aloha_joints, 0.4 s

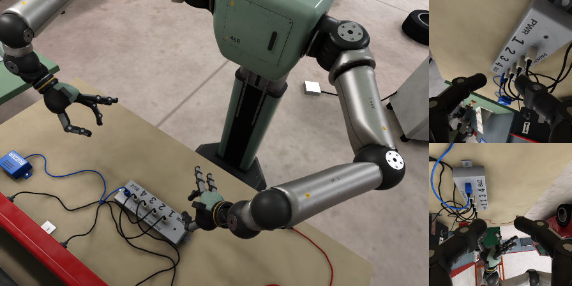R joints 95 54 -101 76 -71 48 -68, 567 -269 195, -11 69 -71, -99 -11 5, 29, tips 0 -24 145, 23 102 129, 0 22 146, -23 103 129. L joints 76 40 -76 82 -71 21 -27, 584 104 146, -7 -63 -78, 93 25 -28, 29, tips 0 24 145, 23 -101 131, 0 -23 146, -23 -103 129. Torso joints 795. Base. Camera 826 246 853, -54 -23 -81, -54 83 12
[1.330, 0.703, -1.328, 1.429, -1.238, 0.372, -0.474, 0.23, 0.000, 0.024, 0.145, 0.023, -0.101, 0.131, 0.000, -0.023, 0.146, -0.023, -0.103, 0.129, 1.664, 0.948, -1.766, 1.320, -1.244, 0.835, -1.178, 0.23, 0.000, -0.024, 0.145, 0.023, 0.102, 0.129, 0.000, 0.022, 0.146, -0.023, 0.103, 0.129, 0.795, 0.000, 0.000, 0.000]

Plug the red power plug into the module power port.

[1.156, 0.998, -1.136, 1.622, -1.260, 0.436, 0.144, 0.23, 0.000, 0.024, 0.145, 0.023, -0.104, 0.128, 0.000, -0.022, 0.146, -0.023, -0.103, 0.129, 1.664, 0.947, -1.766, 1.319, -1.244, 0.835, -1.178, 0.23, 0.000, -0.024, 0.145, 0.023, 0.102, 0.129, 0.000, 0.023, 0.146, -0.023, 0.103, 0.129, 0.795, 0.000, 0.000, 0.000]
